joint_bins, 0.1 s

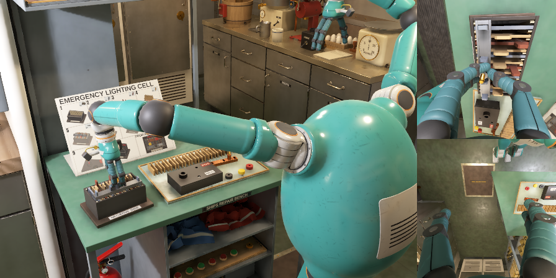R joints 156 80 -104 92 135 -115 -44, 329 -271 457, 0 0 -100, 0 100 0, 126, tips 0 -75 146, 12 74 147, -12 74 147. L joints 112 90 -122 74 -60 79 -6, 426 550 113, -10 -5 -99, 100 -3 -10, 0, tips 0 9 144, 12 -1 145, -12 -14 147. Torso joints 481. Base. Camera -717 938 843, 75 -49 -45, -55 -83 -1

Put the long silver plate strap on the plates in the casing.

128 128 128 128 128 128 128 255 128 128 128 128 128 128 128 128 128 128 128 128 128 128 128 128 2 128 129 128 128 126 128 128 126 128 128 128 128 128
